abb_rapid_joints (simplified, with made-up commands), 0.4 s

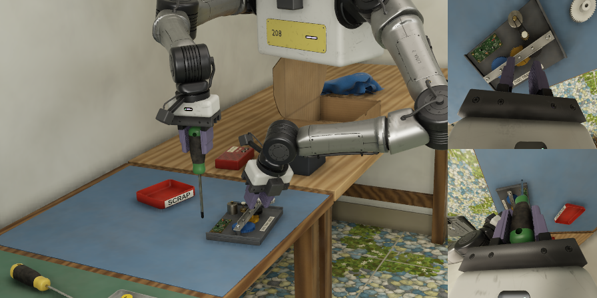R joints 89 -17 -101 46 -81 84 -146, 559 172 234, -4 -2 -100, 47 -88 0, 33. L joints 39 53 -68 114 -108 60 -55, 403 177 68, 0 -48 -88, -96 25 -14, 27. Torso joints 386. Base. Camera 1454 1329 707, -61 -73 -31, -76 65 -5
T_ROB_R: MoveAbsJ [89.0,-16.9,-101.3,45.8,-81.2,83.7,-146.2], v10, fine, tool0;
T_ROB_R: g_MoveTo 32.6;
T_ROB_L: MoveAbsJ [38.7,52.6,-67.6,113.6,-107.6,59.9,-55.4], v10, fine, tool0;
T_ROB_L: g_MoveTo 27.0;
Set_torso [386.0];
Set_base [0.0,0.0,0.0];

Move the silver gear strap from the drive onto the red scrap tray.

T_ROB_R: MoveAbsJ [88.8,-17.9,-101.3,43.3,-81.3,83.6,-146.5], v30, fine, tool0;
T_ROB_R: g_MoveTo 0.0;
T_ROB_L: MoveAbsJ [44.6,48.5,-71.7,111.6,-108.0,70.2,-67.1], v60, fine, tool0;
Set_base [-0.1,0.0,0.0];
